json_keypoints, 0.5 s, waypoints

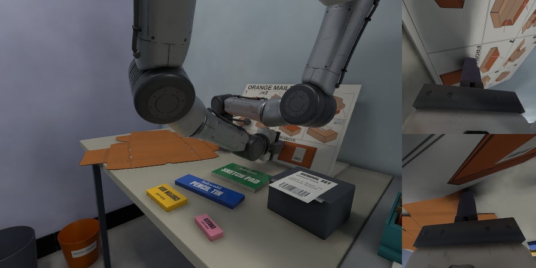R 428 -254 18, 1 -10 -99, -95 31 -5, 0. L 223 -287 72, -6 -99 -12, -15 -11 98, 0. Base. Camera -85 368 260, 70 -67 -23, -69 -72 1
{"right": {"points": [426.4, -241.5, 137.5, 437.5, -257.0, 18.6, 418.5, -250.8, 17.7]}, "left": {"points": [230.4, -168.4, 85.9, 221.8, -288.4, 81.8, 224.8, -286.3, 62.2]}, "base": [0.0, 0.0, 0.000]}

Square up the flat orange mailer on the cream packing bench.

{"right": {"points": [412.2, -247.7, 130.7, 429.2, -254.6, 11.7, 410.3, -248.4, 10.3]}, "left": {"points": [264.8, -55.3, 132.7, 253.4, -164.1, 82.3, 257.9, -154.7, 65.2]}}
